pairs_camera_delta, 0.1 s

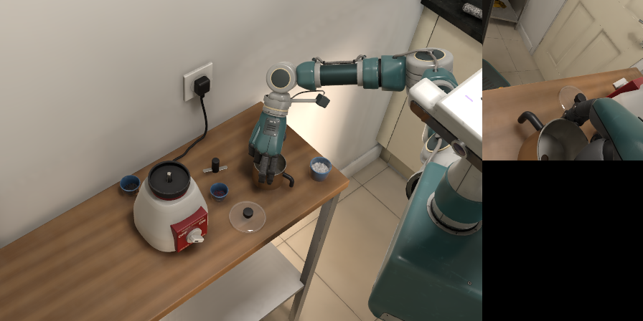R 72 11 1486, -6 62 78, -26 75 -61, 72, tips 15 6 125, 24 92 126, 7 93 125, -10 41 63, -21 39 57. Base. Camera 2074, 6 -62 -78

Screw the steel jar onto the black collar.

position x=+1 y=-7 z=-9 grip=-15 thumb thumb_x=+3 thumb_y=+43 thumb_z=-8 index index_x=-2 index_y=-21 index_z=+0 middle middle_x=-1 middle_y=-22 middle_z=-3 ring ring_x=+0 ring_y=+0 ring_z=-2 little little_x=+1 little_y=+1 little_z=-2
